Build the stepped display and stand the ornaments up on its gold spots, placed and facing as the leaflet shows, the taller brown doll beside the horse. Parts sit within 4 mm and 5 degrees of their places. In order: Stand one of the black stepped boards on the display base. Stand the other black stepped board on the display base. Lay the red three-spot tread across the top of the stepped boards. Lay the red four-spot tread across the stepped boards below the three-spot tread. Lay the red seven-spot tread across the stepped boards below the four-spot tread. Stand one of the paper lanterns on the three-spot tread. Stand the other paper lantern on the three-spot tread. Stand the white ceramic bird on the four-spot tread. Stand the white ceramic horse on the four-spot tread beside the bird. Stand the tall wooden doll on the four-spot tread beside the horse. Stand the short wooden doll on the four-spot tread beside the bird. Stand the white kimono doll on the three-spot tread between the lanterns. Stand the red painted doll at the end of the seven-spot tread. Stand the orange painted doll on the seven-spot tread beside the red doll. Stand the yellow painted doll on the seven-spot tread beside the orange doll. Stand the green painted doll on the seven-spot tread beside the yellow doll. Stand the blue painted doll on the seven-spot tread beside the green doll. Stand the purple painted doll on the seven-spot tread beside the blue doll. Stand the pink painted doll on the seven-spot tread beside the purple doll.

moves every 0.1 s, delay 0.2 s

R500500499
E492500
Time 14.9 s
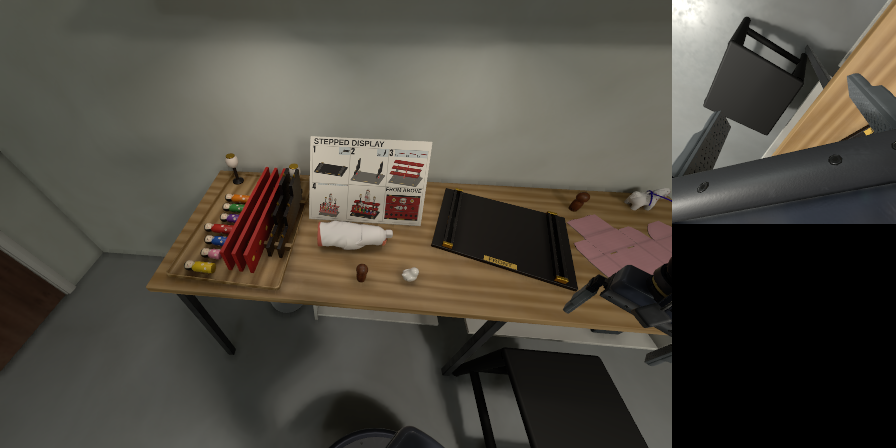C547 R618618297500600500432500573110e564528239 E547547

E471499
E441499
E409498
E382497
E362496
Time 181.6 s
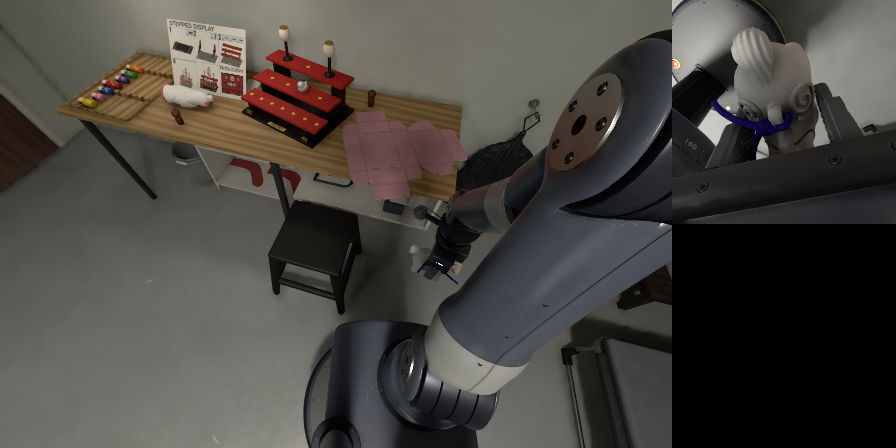C557 R561657321500600500550500586055e551525281 E506557

B501560486
B501562486
B500565486
B500566486
B501568485
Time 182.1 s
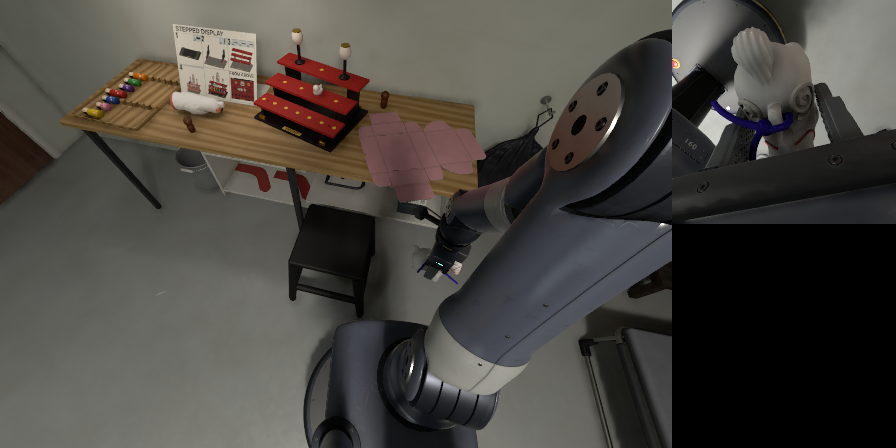C557 R561657321500600500550500586055e552525281 E506557

B501571484
B501573484
B500574484
B500573484
B501574483
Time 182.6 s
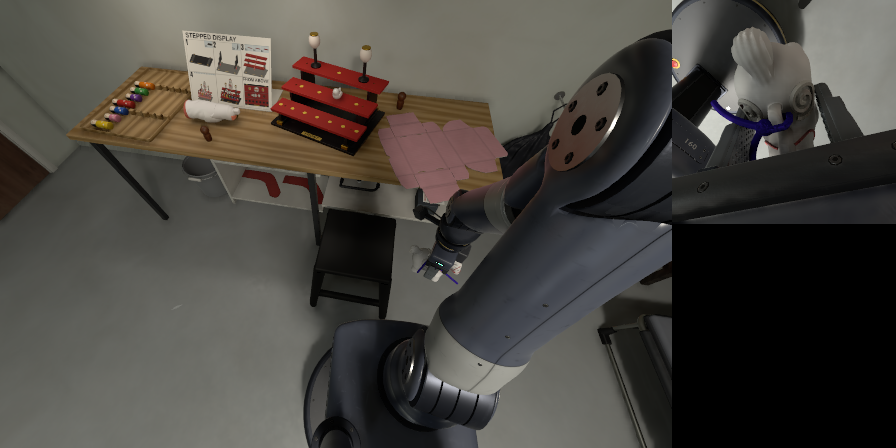C557 R561657321500600500550500586055e549525281 E506557

B501575483
B501573484
B500573484
B500573484
B501572484
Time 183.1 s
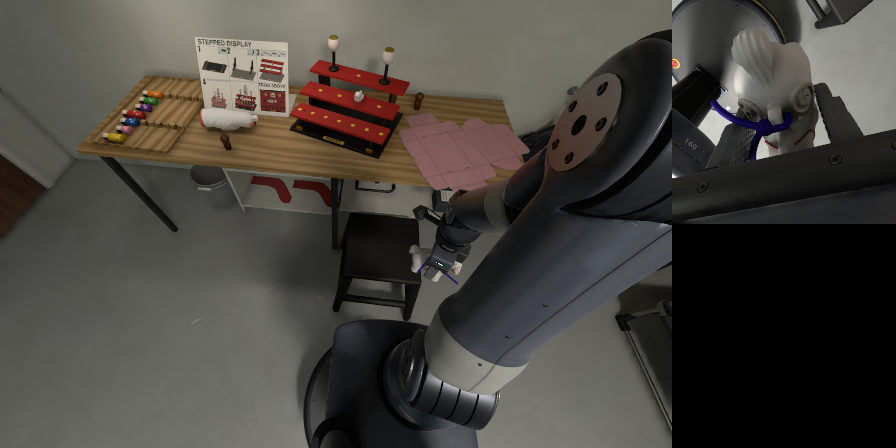C557 R561657321500600500550500586055e553525281 E506557

B501570484
B501569484
B500567485
B500564486
B500561487
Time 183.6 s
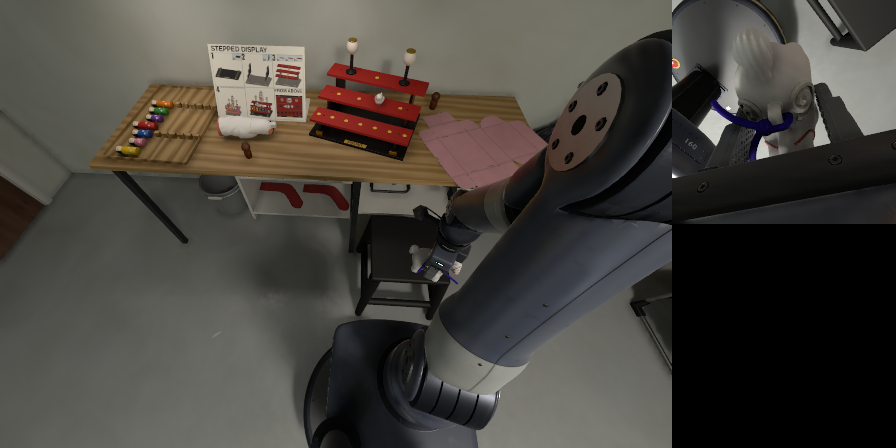C557 R561657321500600500550500586055e553525281 E506557

B501559487
B501556488
B500553488
B500548489
B500545490
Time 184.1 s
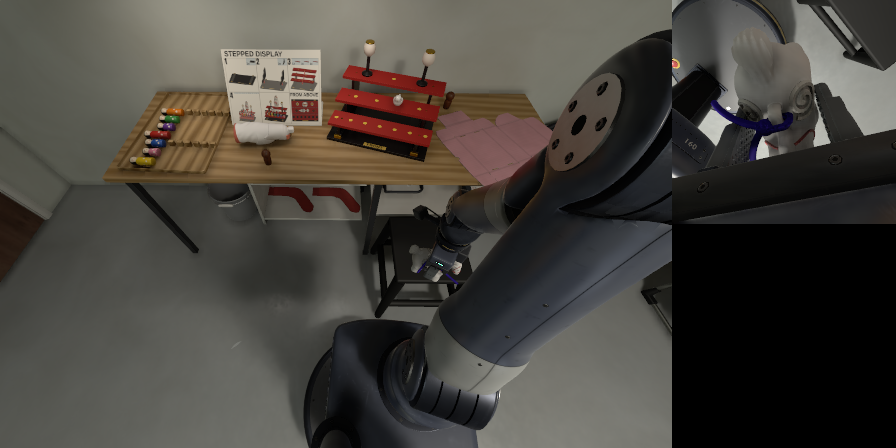C557 R561657321500600500550500586055e549525281 E506557

B500542491
B500537492
B500532493
B500528494
B500524494
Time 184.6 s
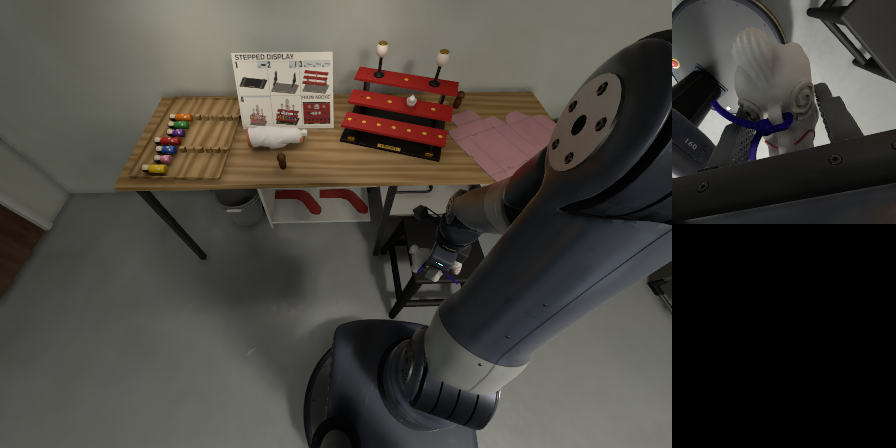C557 R561657321500600500550500586055e551525281 E506557

B500520495
B500515497
B500510498
hold
B501502499
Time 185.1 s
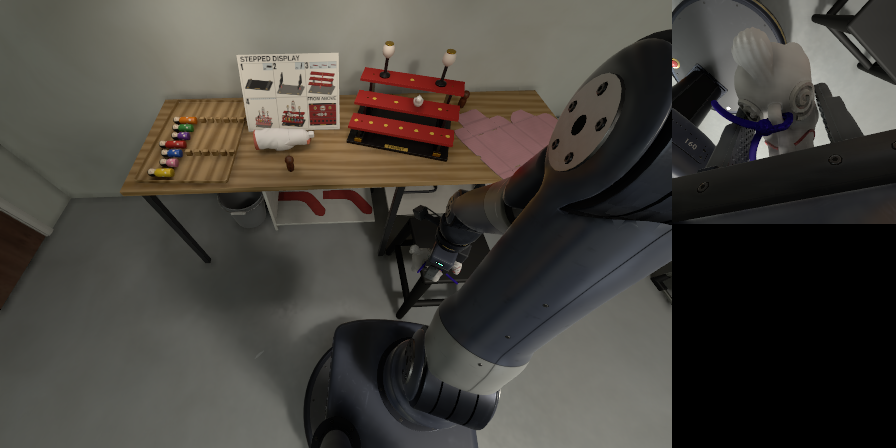C557 R561657321500600500550500586055e550525281 E506557

B506504498
B513510497
B519515495
B525520493
B531524491
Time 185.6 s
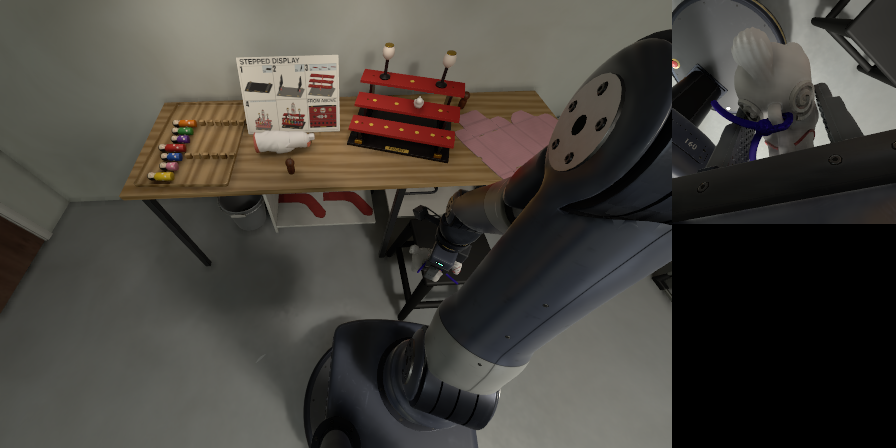C557 R561657322500600500550500586055e549525280 E506557

B537528489
B542531488
B546534487
B550537486
B552539486
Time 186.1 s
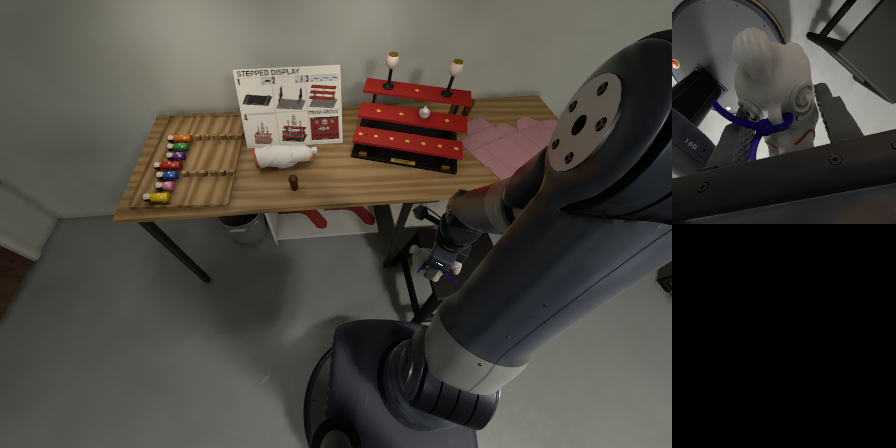C557 R561657322500600500550500586055e549525281 E506557

B554541485
B555541484
B555541484
B556542484
B555542484
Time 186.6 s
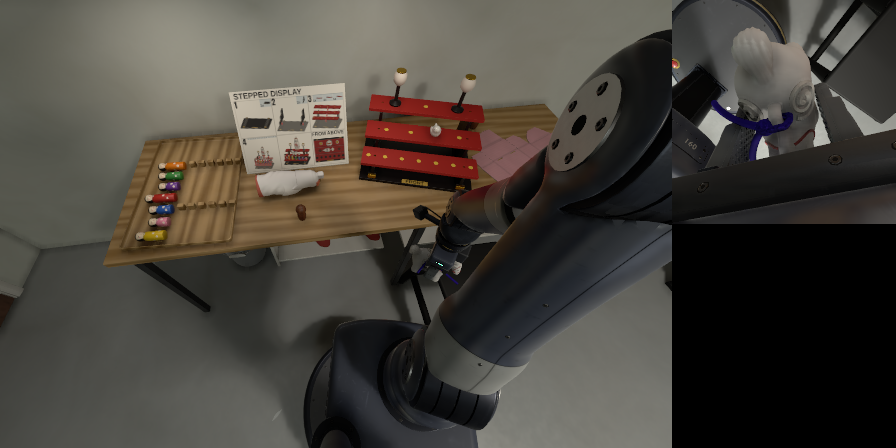C557 R561657321500600500550500586055e551525278 E506557

B553540485
B550537486
B547535487
B542532488
B538529489
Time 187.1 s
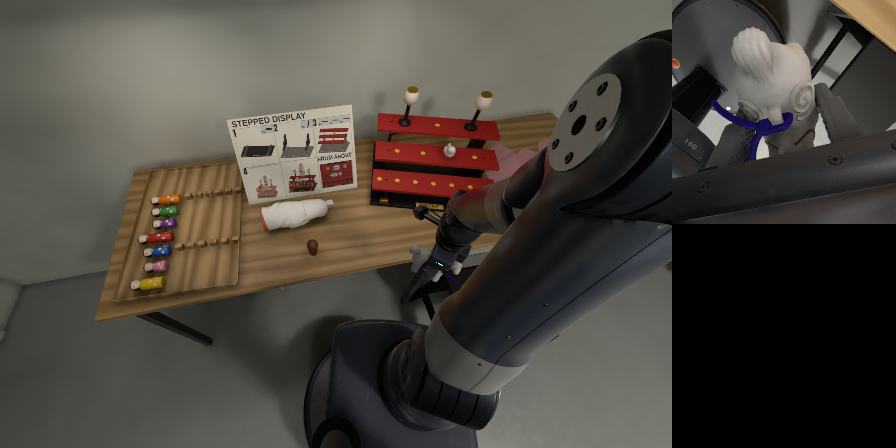C557 R561657321500600500550500586055e551525278 E506557

B533525491
B527520493
B521516494
B514511495
B508506497
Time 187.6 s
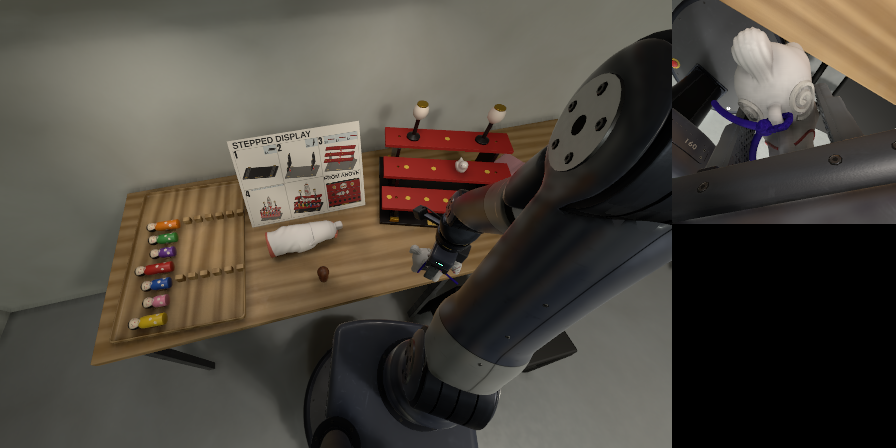C557 R561657321500600500550500586055e550525279 E506557

hold
hold
hold
hold
hold
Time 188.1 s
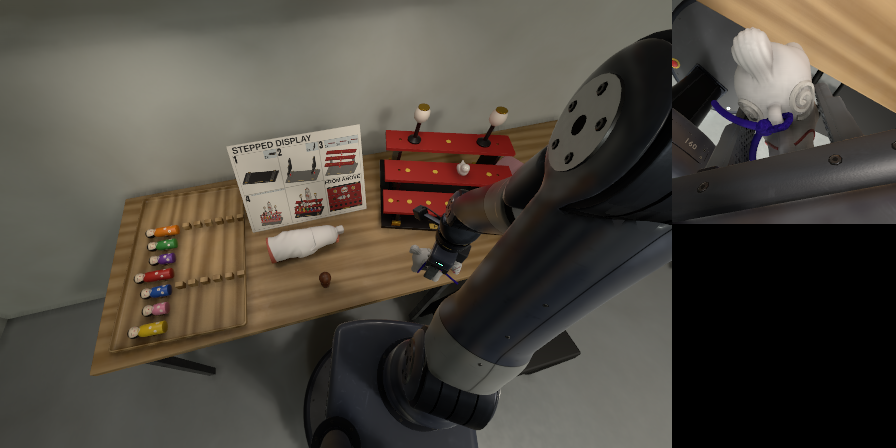C557 R561657321500600500550500586055e549525281 E506557

R501498503500497500500
R502497508500494500500
R503495514500491500500
R504494515500488500500
R505493519500485500500
R506492522500483500500
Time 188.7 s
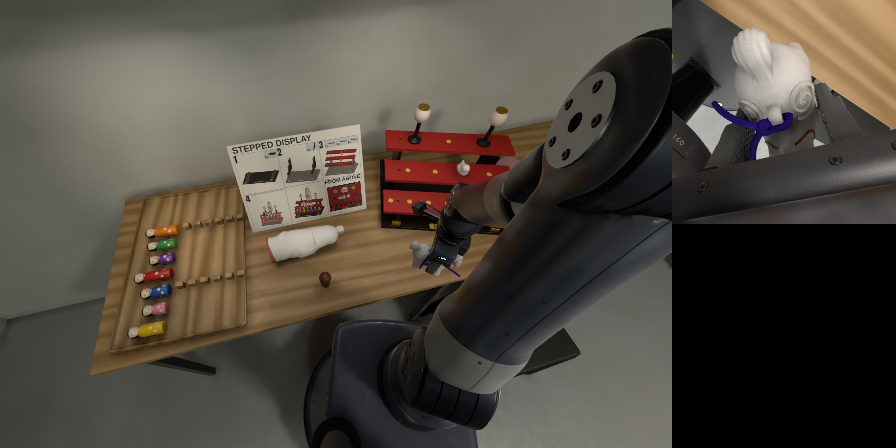C557 R562655326500600500541500591055e549525282 E506557

R506491523500482499500
R505491523500481499500
R505491522500481500500
R505491523500481500500
R505492522500482500500
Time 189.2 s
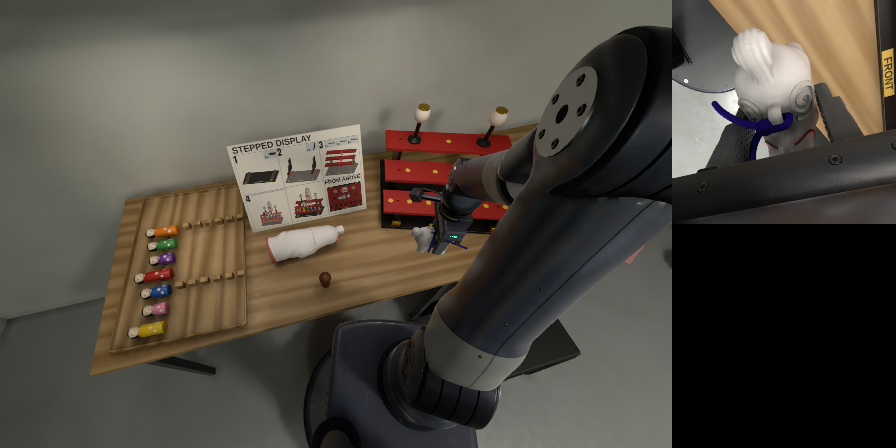C557 R565651339501600500505500600055e550527287 E506557

R505493522500482500500
R505493521500481500500
R505494521500481500500
R506494521500482500500
R506495521499482500500
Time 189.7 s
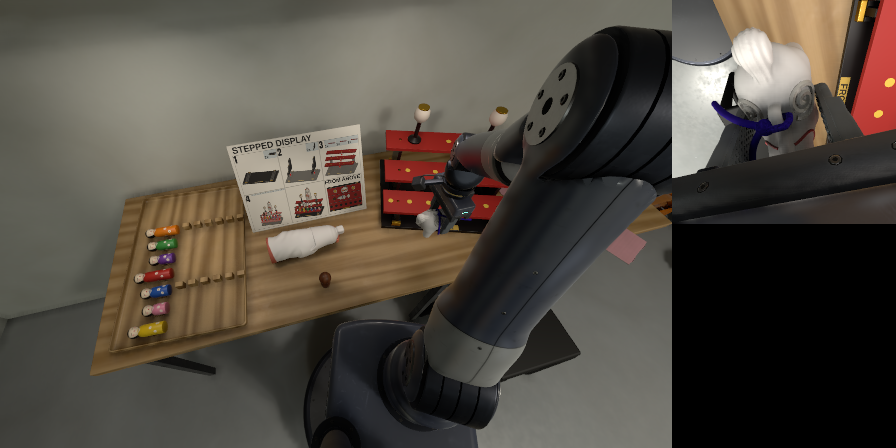C557 R567647351502600500470501595055e551529293 E506557

R506495520500482499500
R505496520500481499500
R505496520500481500500
R506496520500481501500
R506496519500482500500
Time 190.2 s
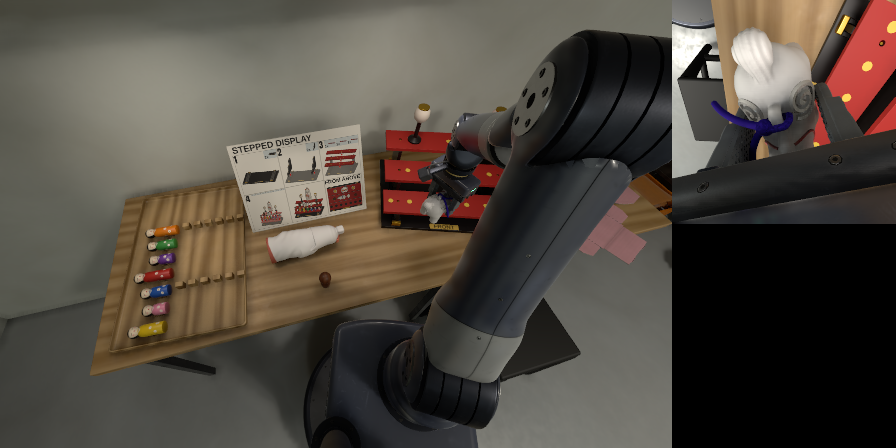C557 R570645361503600500441502581055e552532298 E506557

R506496519500482500500
R505496519499482500500
R506496519500482500500
R506496520500481500500
R506496519500482500500
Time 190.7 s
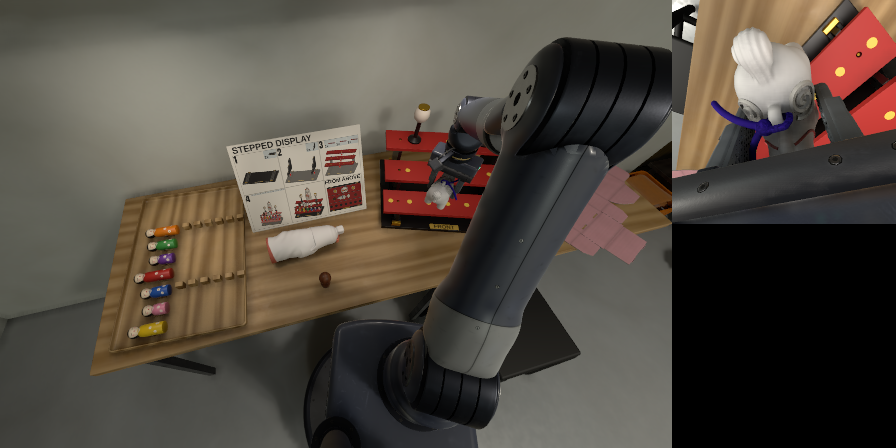C557 R573644373502600499417502555055e554536305 E506557

R505496519500482500500
R505495519500482500500
R506495518500481500500
R506494518500481501500
R506494518500482501500
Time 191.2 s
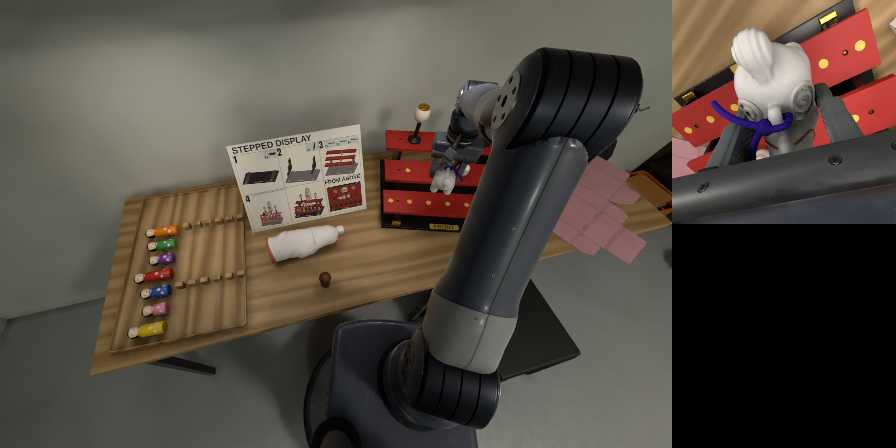C557 R576641385502600500402502519055e557541313 E506557

R505494518500482500500
R505493518500482500500
R505493517500481500500
R505493517501481500500
R505493516501482500500
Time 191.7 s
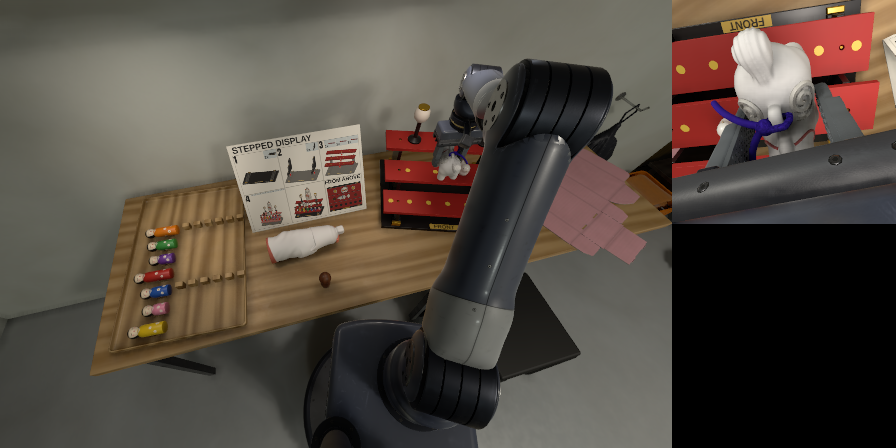C557 R579638395501600500401501484055e559547319 E506557

R505494515500482500500
R505494515500481500500
R504495514501481500500
R504496513501482500500
R504497513500482500500
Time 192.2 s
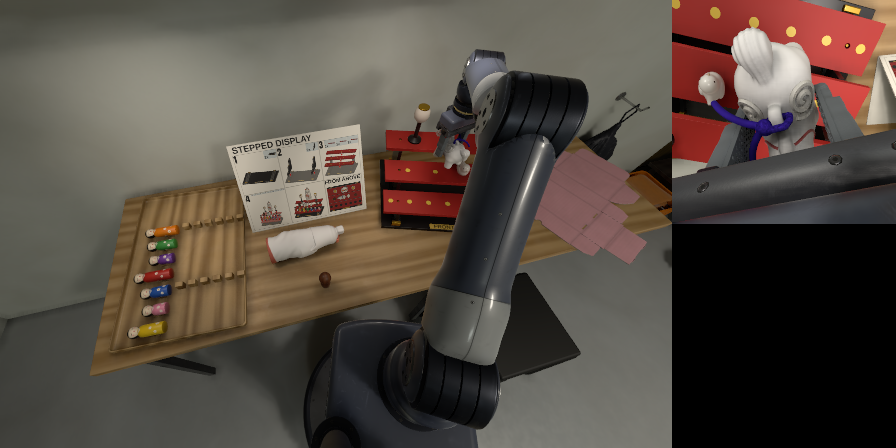C557 R581636403501600501411501454055e560552323 E506557

R503498512500482500500
R503500512501482500500
R503501511501481500500
R503504510500481500500
R503507509500482500500
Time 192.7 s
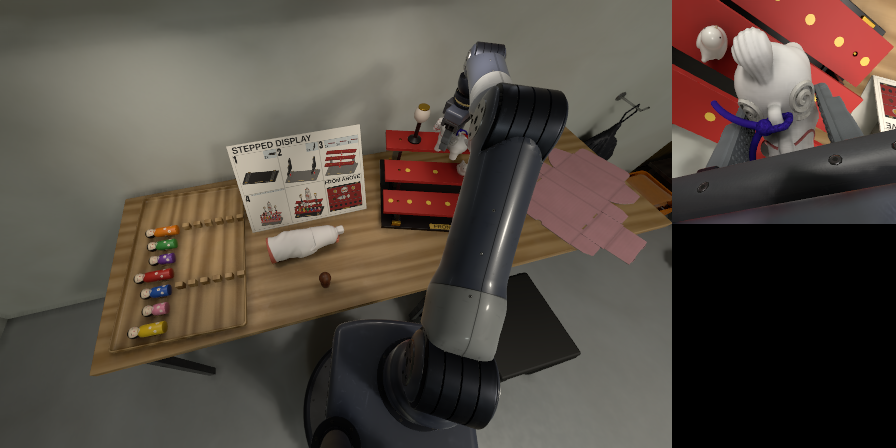C557 R583636411500600502436502424055e562560330 E506557

R503511509500482500500
R503514509500481500500
R502520508500482500500
R502523506500482500500
R502527505500482499500
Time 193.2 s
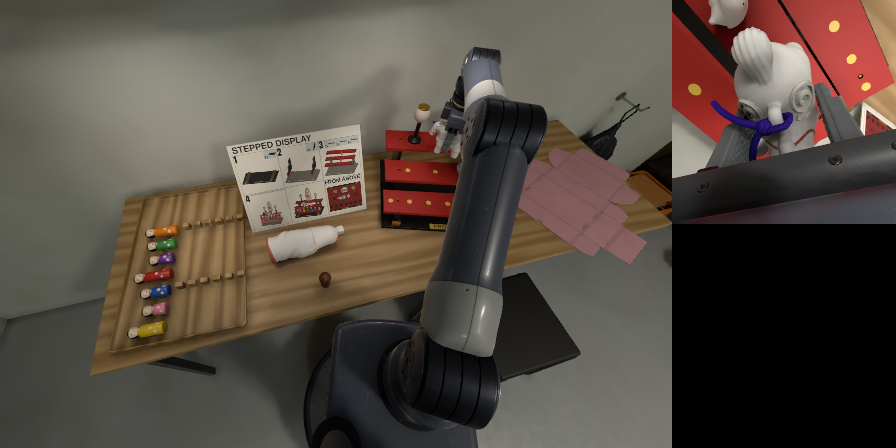C557 R584642416500600502463501407055e563567334 E506557

R501530504500484499500
R500531502500488500500
R500529500500493500500
R500523499500497500500
R500515499
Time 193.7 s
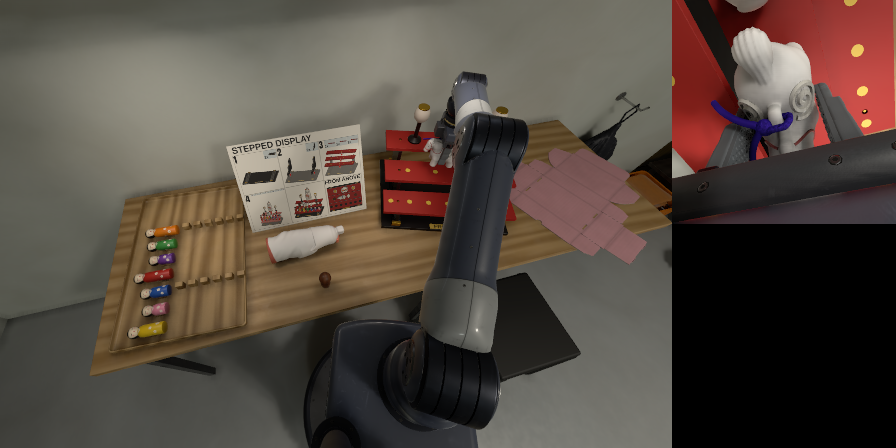C557 R585658419500600501490501400055e564577339 E506557

R500507499
hold
hold
hold
hold
R500498498
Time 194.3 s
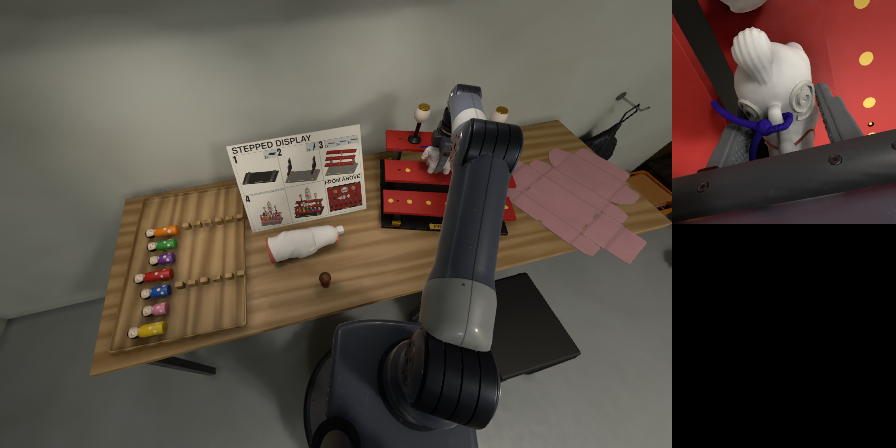C557 R585664419500600501492501400055e565580340 E506557

hold
hold
R500497499
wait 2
R501499498501499499500
R502502497
R501504498
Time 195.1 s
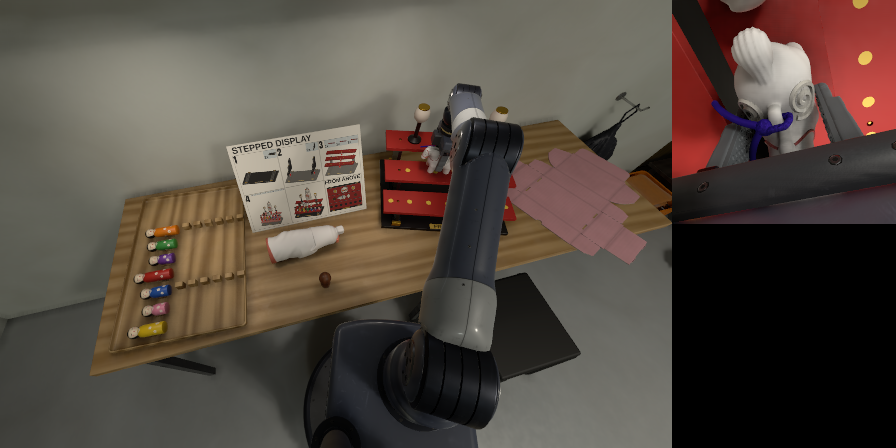C557 R585664419500600501492501400055e565580340 E506557

R501505498
R500506498
R501504499
R500502499
R500500499
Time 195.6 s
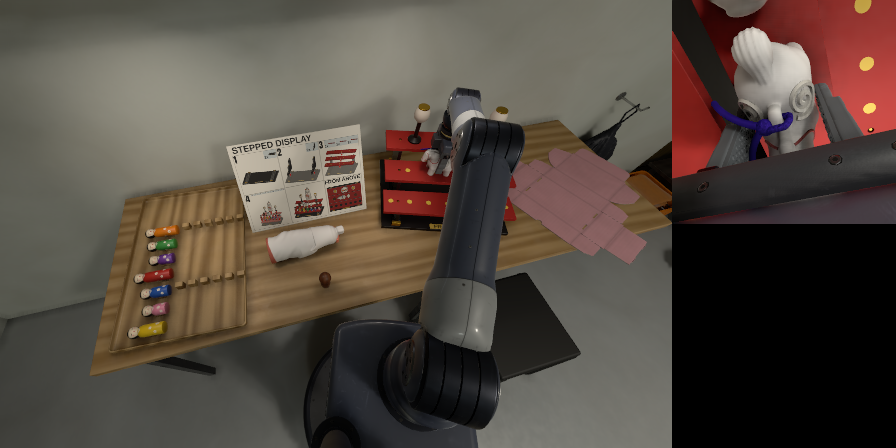C557 R585667418501600502493502400055e565580340 E506557

hold
hold
R500499499500500500513
hold
R500498499
hold
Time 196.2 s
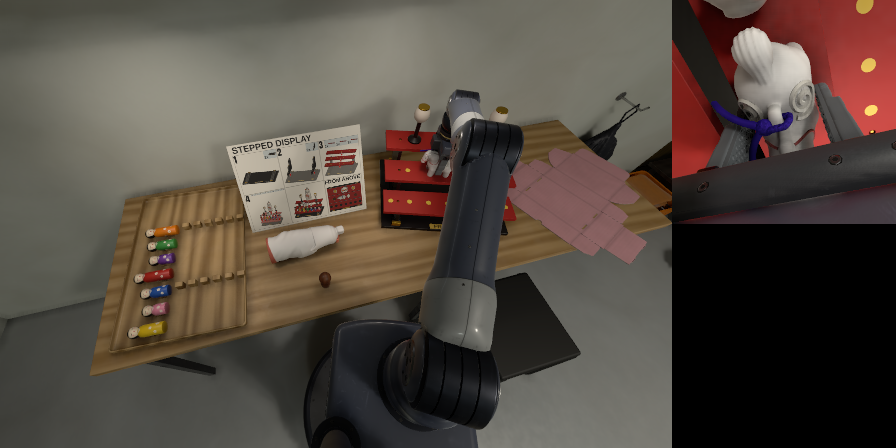C557 R585668418501600501493501400060e565580340 E506557

hold
hold
R500492499
R500483499
R500474499
R500470498
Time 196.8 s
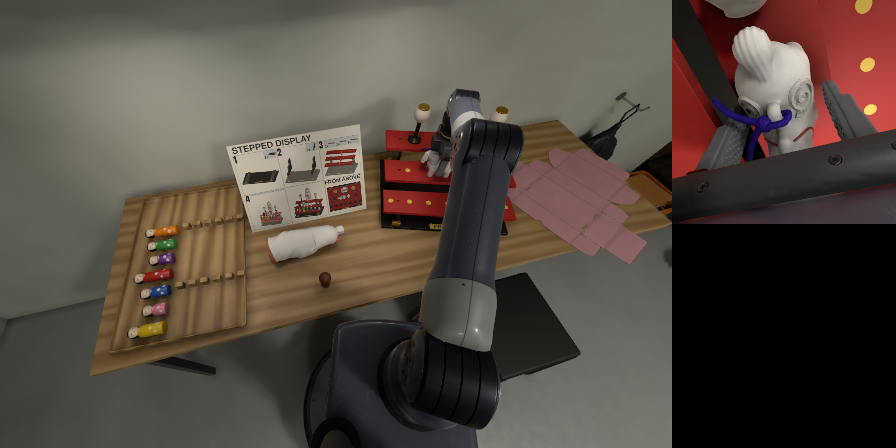C557 R585666418501600501493501400068e565580340 E506557

R499467494
R497468489
R494473478
R492477467
R490479459
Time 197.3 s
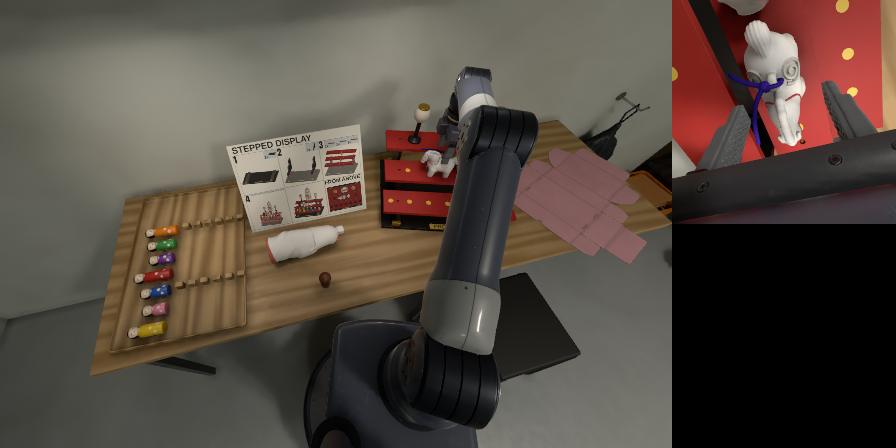C557 R584649415501600502493502400068e563566333 E506557

R489480454
R488482454
R488483455
R490485461
R493488469
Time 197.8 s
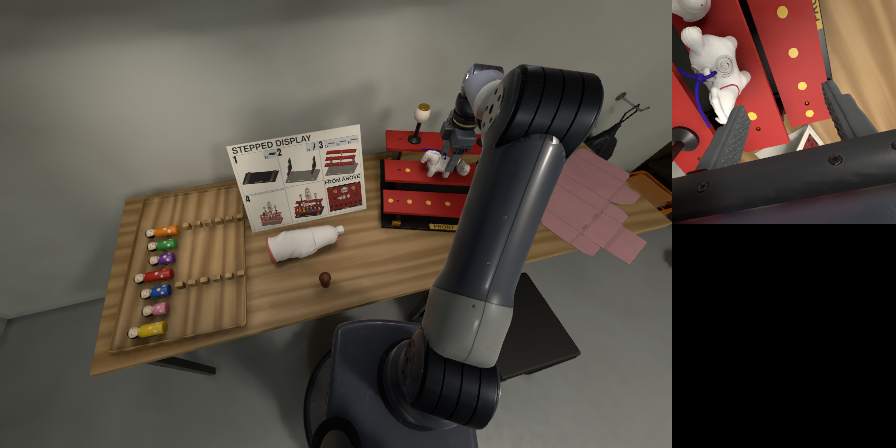C557 R579639392501600502493502400068e558543314 E506557

R495492478
R496494485
hold
hold
hold
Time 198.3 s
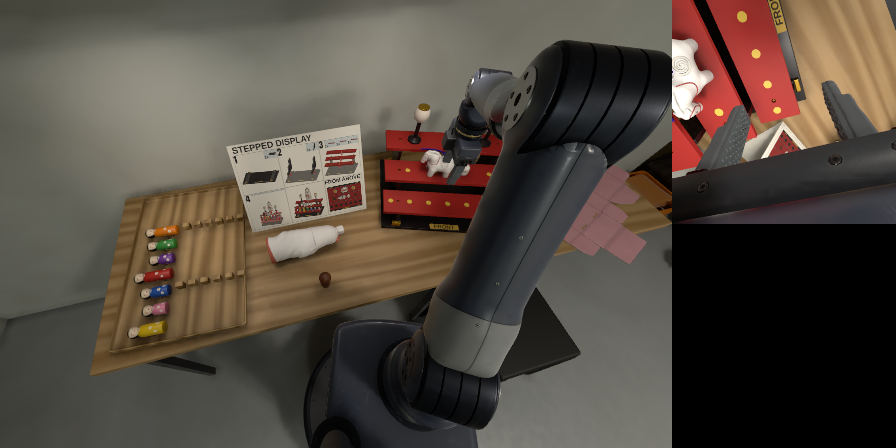C557 R575634380501600502493502400068e556536306 E506557

R500499499
hold
B496497501
B490493503
B482488505
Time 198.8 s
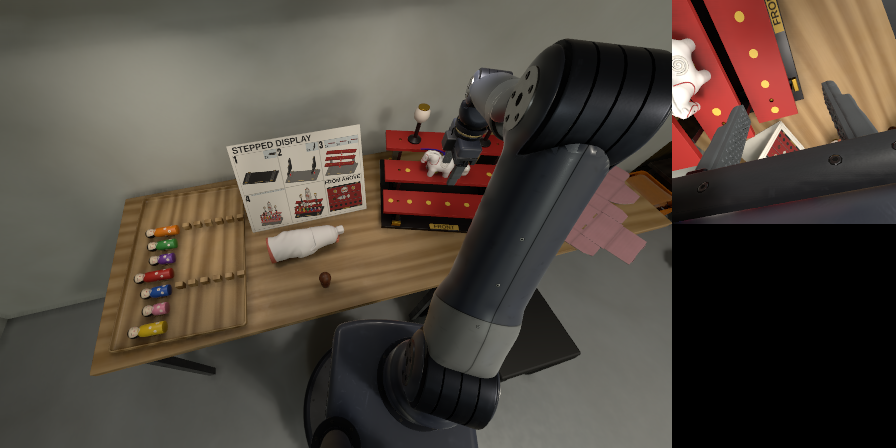C557 R575634379501600501493501400068e555536306 E506557

B475483506
B469479508
B463475510
R501500499 B457471511
B452468512
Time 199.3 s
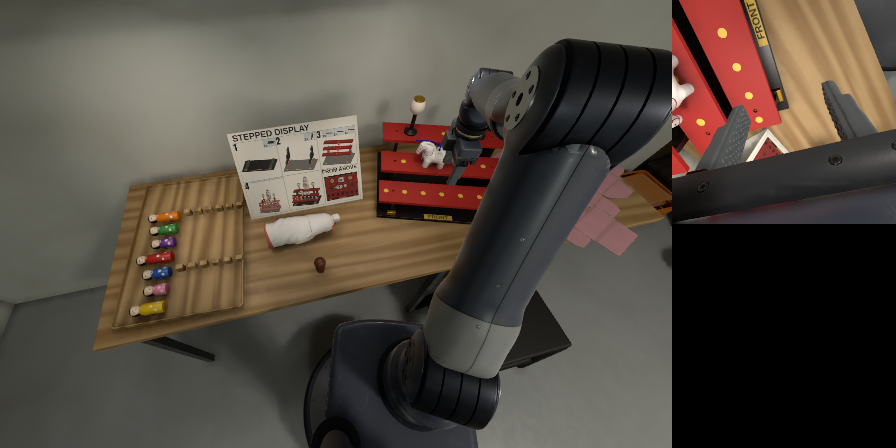C557 R575634379501600501493501400068e555536307 E506557

B449465513
B446463514
B444462515
B444461515
B444461515
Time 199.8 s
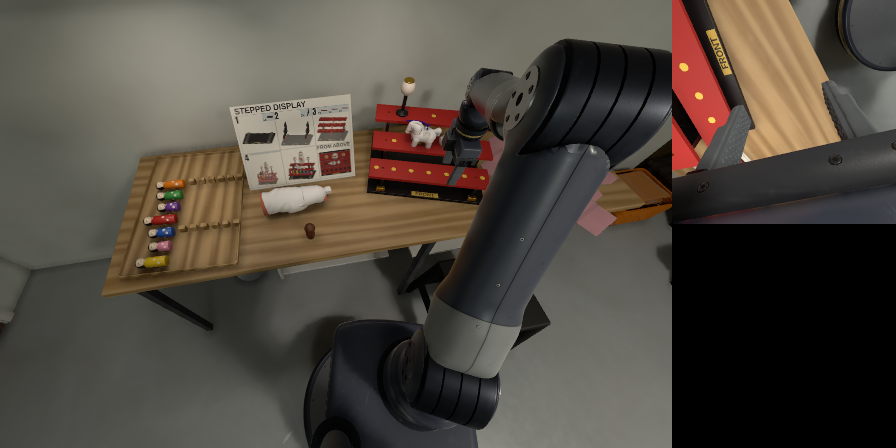C557 R575634379501600501493501400068e555536306 E506557

B444462514
B446463514
B449465513
B452467513
B456470511
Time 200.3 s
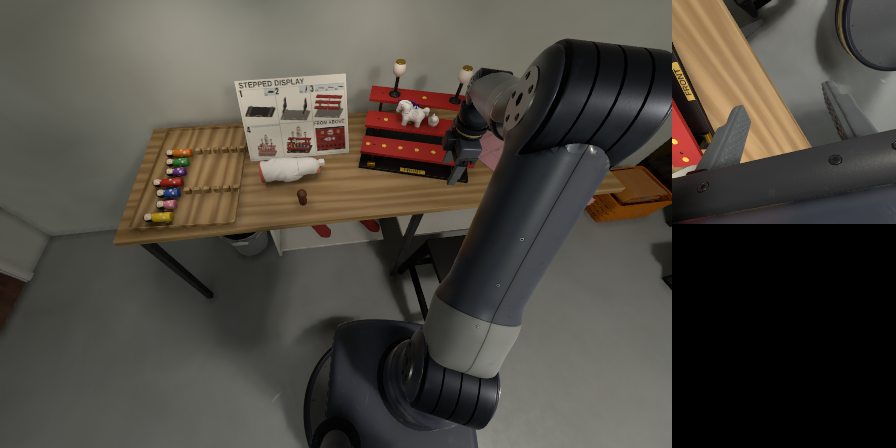C557 R575634379501600501493502400068e554536309 E506557

B461474510
B467478509
B474482507
B482487505
B488492503
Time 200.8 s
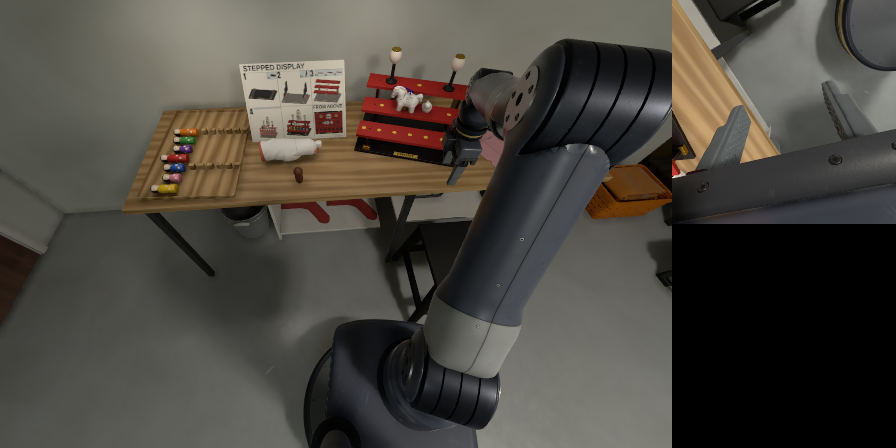C557 R575634379501600502493502400068e555536308 E506557

hold
B499497500
B501494501
B500488503
B500483504
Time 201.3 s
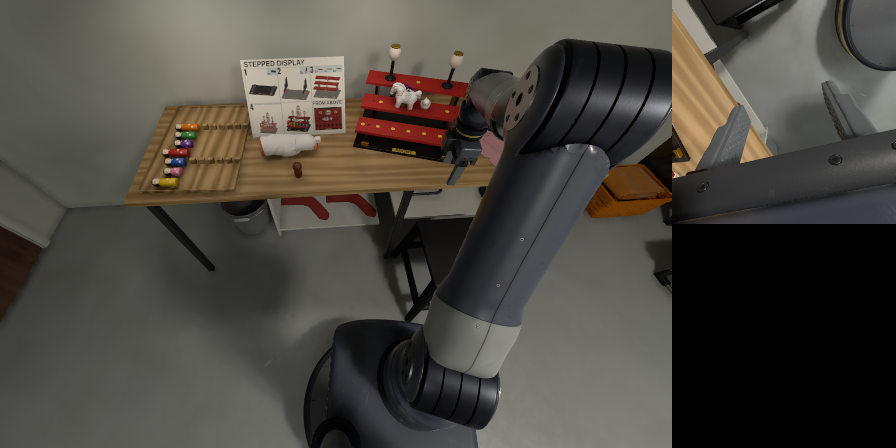C557 R575634379501600501493501400068e556536306 E506557

B500479505
B500474505
B499470506
B500466508
B500462509
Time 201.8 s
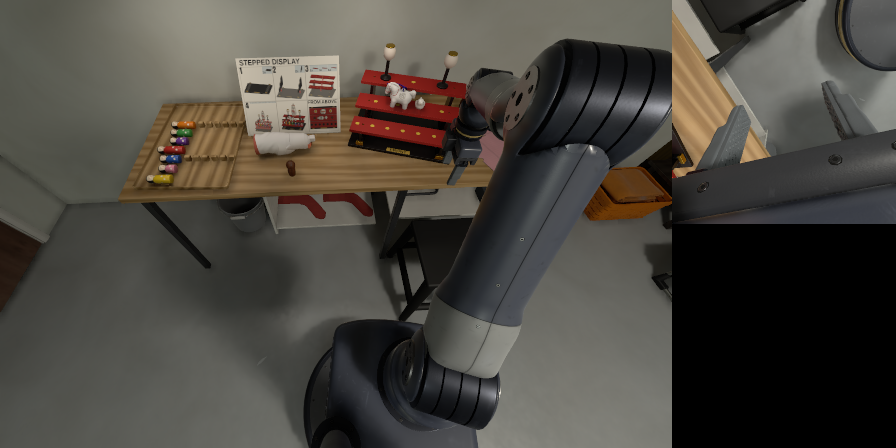C557 R575634379501600501493501400068e556536306 E506557

B500457509
B500453510
B500450511
B500447512
B500443512
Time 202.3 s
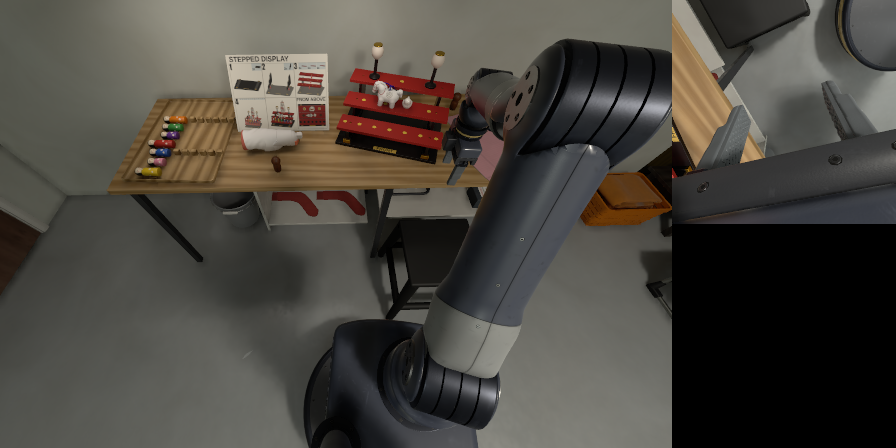C557 R575634379501600501493501400068e553536306 E506557

B500439513
B500437514
B500435514
B500433514
B500431515
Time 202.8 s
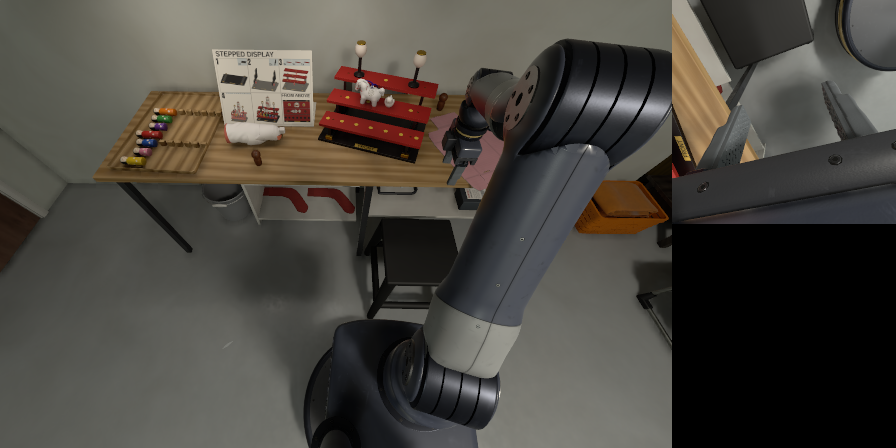C557 R575634379501600501493501400068e556536306 E506557

B501428516
B501427516
B500427516
B500425516
B500426516
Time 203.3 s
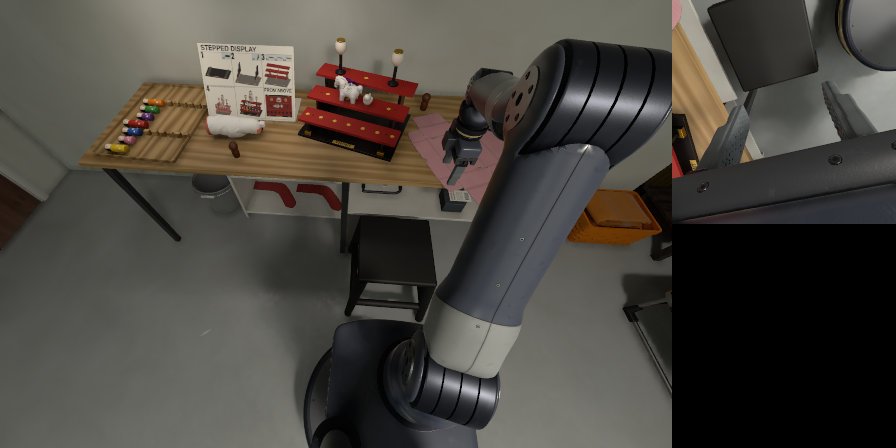C557 R575634379501600501493501400068e556536306 E506557

B501426516
B501425517
B500427516
B500428516
B500428516
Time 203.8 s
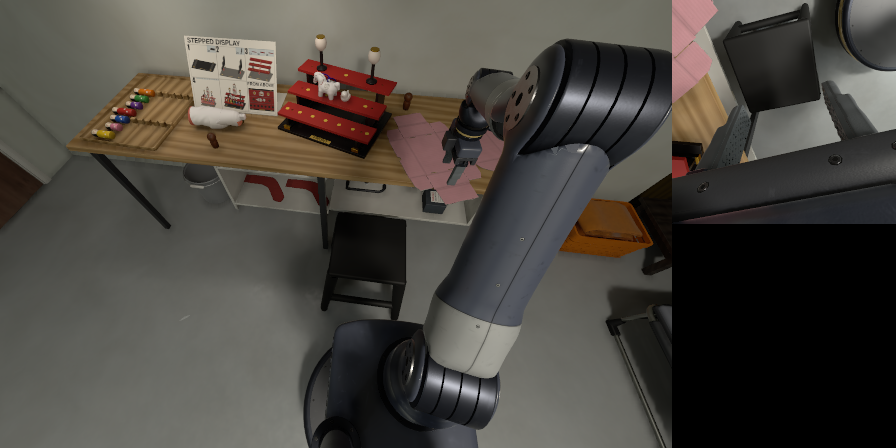C557 R575634379501600501493501400068e552536306 E506557

B500429515
B500431515
B501435514
B501437514
B500439513
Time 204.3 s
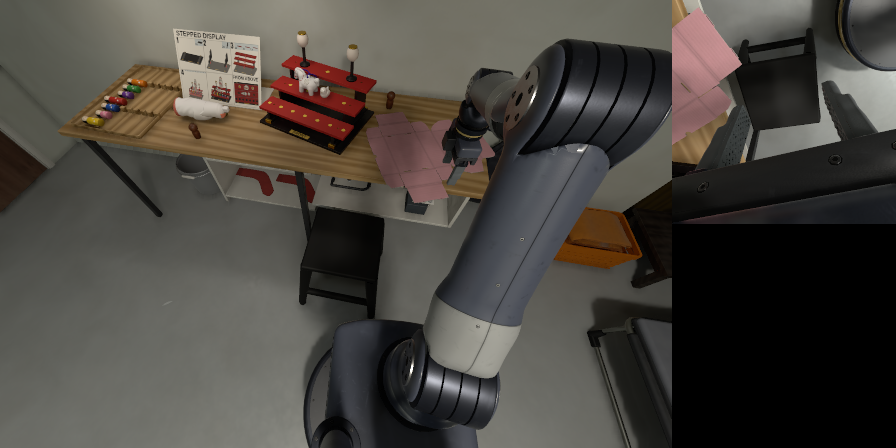C557 R575634379501600501493501400068e552536306 E506557

B500441513
B500444512
B500447512
B500452511
B500455510
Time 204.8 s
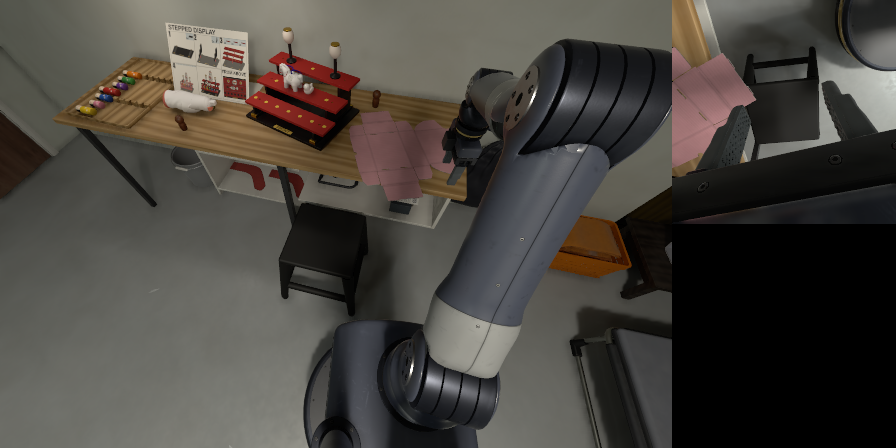C557 R575634379501600501493501400068e555536306 E506557

B500459509
B500463508
B500467507
B500472506
B500477505
